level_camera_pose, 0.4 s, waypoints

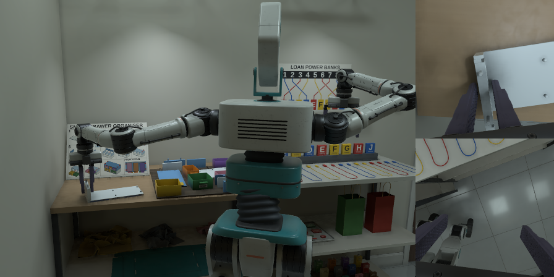R 605 278 1599, 0 100 0, 96 0 -26, 128. L -518 514 1489, 0 100 0, 91 0 41, 26. Base. Camera 1416, 0 19 98, 100 -1 0
R651569650500600500596500474128 L370629622500600500591500541026 B500500500

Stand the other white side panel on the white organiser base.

L370619622500600500591500541026
